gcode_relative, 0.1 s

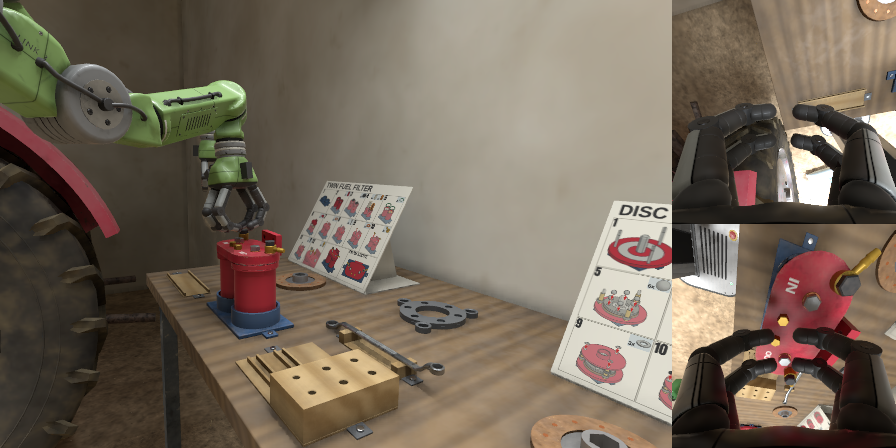R 462 32 977, 5 -13 -99, 95 32 0, 17, tips 18 -17 130, 18 17 130, -18 16 130, -18 -16 130. L 529 458 1032, 0 0 -100, -24 -97 0, 15, tips 19 15 131, 18 -16 131, -18 -15 131, -18 16 131. Base. Camera 195 -734 1109, 54 83 -14, 84 -54 2

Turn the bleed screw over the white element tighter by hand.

T1 G91 G1 X0.0 Y0.0 Z8.4 A0.0 B0.0 C0.0 S17.6
T2 G91 G1 X0.0 Y0.0 Z0.0 A0.0 B0.0 C0.0 S15.1
